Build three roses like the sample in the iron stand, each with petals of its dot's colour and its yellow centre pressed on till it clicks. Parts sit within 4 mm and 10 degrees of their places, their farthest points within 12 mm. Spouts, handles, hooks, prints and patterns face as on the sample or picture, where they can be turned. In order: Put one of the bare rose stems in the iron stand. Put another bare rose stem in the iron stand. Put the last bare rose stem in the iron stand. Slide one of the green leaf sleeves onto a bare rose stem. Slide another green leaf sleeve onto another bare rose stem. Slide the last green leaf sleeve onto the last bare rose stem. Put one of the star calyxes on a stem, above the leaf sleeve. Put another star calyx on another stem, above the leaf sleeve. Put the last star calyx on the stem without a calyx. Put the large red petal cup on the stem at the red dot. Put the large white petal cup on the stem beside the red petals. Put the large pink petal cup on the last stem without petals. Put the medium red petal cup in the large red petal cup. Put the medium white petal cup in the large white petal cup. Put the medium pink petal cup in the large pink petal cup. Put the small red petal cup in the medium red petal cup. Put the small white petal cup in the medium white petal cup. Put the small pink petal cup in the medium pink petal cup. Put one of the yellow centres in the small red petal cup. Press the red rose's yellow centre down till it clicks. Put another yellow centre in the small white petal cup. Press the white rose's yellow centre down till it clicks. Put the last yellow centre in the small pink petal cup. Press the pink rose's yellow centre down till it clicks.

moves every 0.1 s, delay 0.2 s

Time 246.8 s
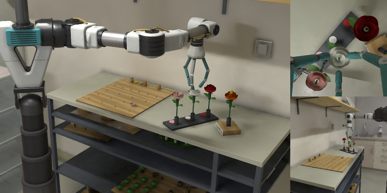C523 R562679720500600500564500423043t500472699i524514700m476514700e508608647

R450508528500489500500
R443513533500488500500e503507505
R440516535500487500500e505509509
R439518536500487501500e508510515
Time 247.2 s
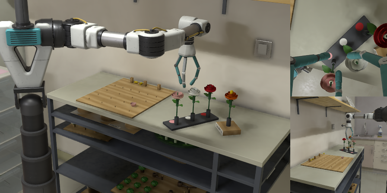C523 R546682729501600500573499431043t500472699i524514700m476514700e507608647

R439522535500486501500e509508518
R440524535500486501500e511508522
R441528533500486500500e512508525
R442530533500487501500
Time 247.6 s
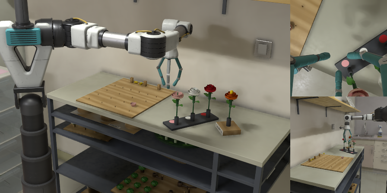C523 R529688739501600500582499442043t500472699i524514700m476514700e510610652

R444534532500487501500
R446537531500487501500
R447538530500487500500e512506540
R449538529501487500500
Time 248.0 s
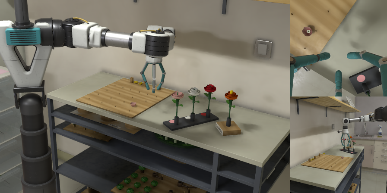C523 R510699750500600499590500455043t500472699i524514700m476514700e514612662

R453535526501488500500
R460531522501489501500
R468525517500492501500
R477518512500494500500
